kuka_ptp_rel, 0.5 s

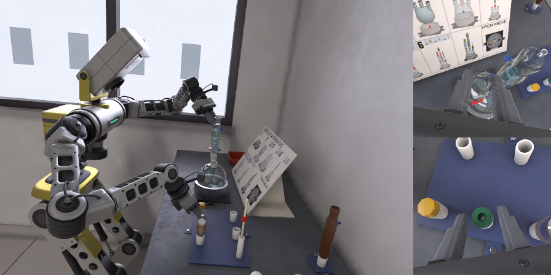R joints 46 58 -55 120 -130 64 31, 483 -193 59, 55 26 -79, 43 -90 0, 40. L joints 86 44 -56 112 -108 86 36, 509 129 303, 62 -30 -73, -44 -90 0, 25. Torso joints 335. Base. Camera 499 -1000 579, -2 96 -29, 99 5 9

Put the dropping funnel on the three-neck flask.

R: PTP_REL {A1 -0.11, A2 -0.56, A3 -0.25, A4 -0.83, A5 -0.29, A6 -0.31, A7 -0.29}
R: GRIP(0.1)
L: GRIP(40.2)
